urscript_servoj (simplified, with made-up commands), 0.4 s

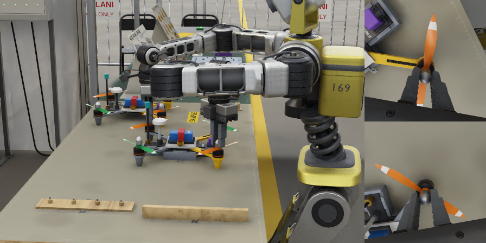R joints 90 29 -96 77 -88 84 34, 527 -150 80, 0 0 -100, 23 -97 0, 19. L joints 89 22 -97 130 -96 85 -20, 262 37 80, 0 0 -100, -79 62 0, 19. Torso joints 420. Base. Camera -35 1641 619, 23 -93 -28, -97 -25 0
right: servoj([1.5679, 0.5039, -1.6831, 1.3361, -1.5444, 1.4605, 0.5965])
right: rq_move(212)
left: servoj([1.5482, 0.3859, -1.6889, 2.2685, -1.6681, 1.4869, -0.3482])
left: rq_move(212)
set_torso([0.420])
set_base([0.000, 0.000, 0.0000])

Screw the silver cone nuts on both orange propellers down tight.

right: servoj([1.5790, 0.4992, -1.7034, 1.3363, -1.5371, 1.4519, 1.5341])
right: rq_move(255)
left: servoj([1.5862, 0.3813, -1.7237, 2.2684, -1.6540, 1.4484, -1.3177])
left: rq_move(255)
